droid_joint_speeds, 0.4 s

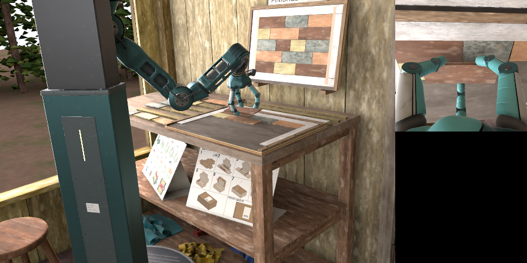R joints 62 34 94 46 -111 110, 380 -392 59, 11 -13 -98, -88 -48 -3, 68, tips 0 -42 152, 36 21 152, -38 22 152. Torso joints 578. Base. Camera -1157 -704 452, 91 31 -29, 30 -95 -8

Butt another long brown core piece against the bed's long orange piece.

[0.37, 0.48, -0.99, -0.06, -0.05, -0.45, 0.64, 0.000, 0.000, 0.000, 0.000, 0.000, 0.000, 0.000, 0.000, 0.000, 0.000, 0.000, 0.000, 0.000]
